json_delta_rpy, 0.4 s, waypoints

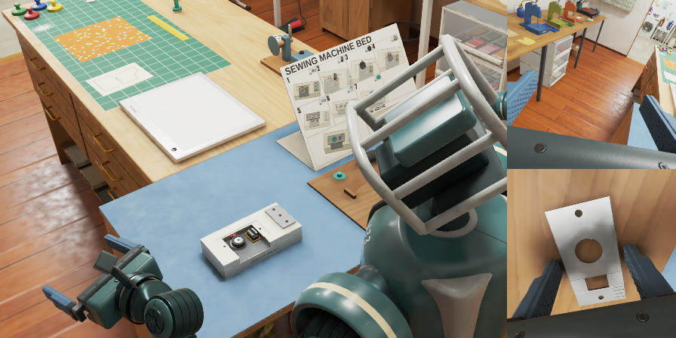R 348 -520 20, 0 1 -100, -98 -19 0, 67. L 398 415 404, 99 5 -17, 6 -100 7, 110. Base. Camera -286 704 1082, 57 -56 -60, -74 -67 -8

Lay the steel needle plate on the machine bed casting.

{"right": {"position": {"x": 0.0, "y": -0.1, "z": 0.0}, "rotation": {"roll": -0.7, "pitch": -0.4, "yaw": -0.5}, "grip": 0.25}, "left": {"position": {"x": 0.0, "y": 0.0, "z": 0.2}}, "base": {"forward": -0.1, "left": -0.1, "turn_left": 0.0}}
